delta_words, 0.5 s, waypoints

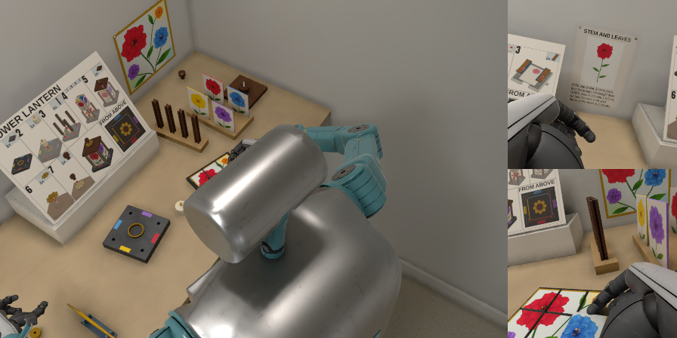R -75 1248 948, -60 61 -52, -63 3 78, 28, tips 16 17 125, 16 75 126, 7 45 63. L -536 1075 432, 17 62 77, 98 0 -21, 39, tips 15 -10 125, 15 -83 126, 6 -44 74. Base. Camera 1279, -1 80 60, 100 2 0

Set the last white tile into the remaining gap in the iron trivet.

R down 1 open 4t500497500i500502500m500500500 L right 0 open 1t500500500i500500500m500500500 B500500500
